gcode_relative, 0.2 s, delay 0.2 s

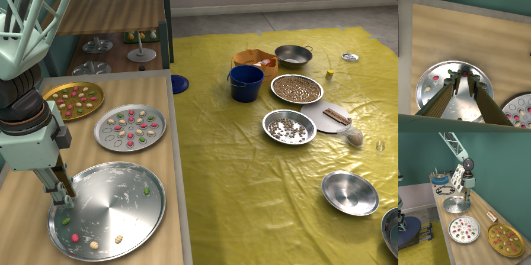R 410 810 54, 0 0 -100, 100 4 0, 22. Camera -53 538 658, 73 -8 -68, -11 -99 0

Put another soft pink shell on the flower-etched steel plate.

G91 G1 X0.1 Y0.3 Z-2.1
